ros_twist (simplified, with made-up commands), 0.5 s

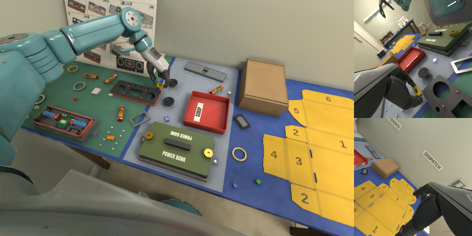R 315 -453 313, 0 0 -100, 100 0 0, 96, tips 15 -12 123, 21 106 124, 4 106 125. L 552 221 50, -5 0 -100, 11 99 -1, 14, tips 15 -28 124, 16 -69 125, 7 -44 66. Base. Head 18 57. Camera 158 22 470, 52 17 -84, 31 -95 0

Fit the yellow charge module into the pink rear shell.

right_twist: {linear: {x: 0.000, y: 0.000, z: 0.000}, angular: {x: 0.00, y: 0.00, z: 0.00}}
right_gripper: {position: 0.096}
right_thumb: {thumb_x: 0.000, thumb_y: 0.000, thumb_z: 0.000}
right_index: {index_x: 0.000, index_y: 0.000, index_z: 0.000}
right_middle: {middle_x: 0.000, middle_y: 0.000, middle_z: 0.000}
left_twist: {linear: {x: -0.162, y: 0.129, z: 0.029}, angular: {x: 0.04, y: 0.10, z: 0.04}}
left_gripper: {position: 0.000}
left_thumb: {thumb_x: 0.000, thumb_y: 0.000, thumb_z: 0.000}
left_index: {index_x: 0.000, index_y: 0.000, index_z: 0.000}
left_middle: {middle_x: 0.000, middle_y: 0.000, middle_z: 0.000}
cmd_vel: {linear: {x: 0.000, y: 0.000}, angular: {z: 0.000}}
head: {pan: 0.00, tilt: 0.00}
